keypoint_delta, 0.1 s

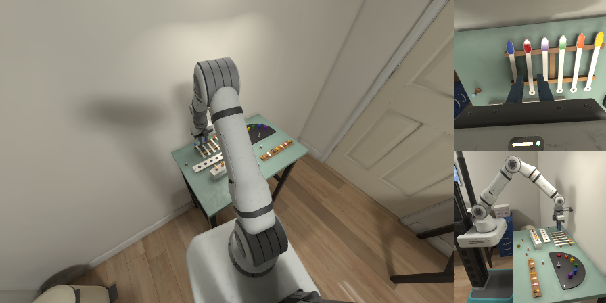R -133 645 630, 0 100 0, 83 0 56, 24. Camera 706, 0 76 65, 100 0 0

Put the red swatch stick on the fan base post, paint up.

R499512501
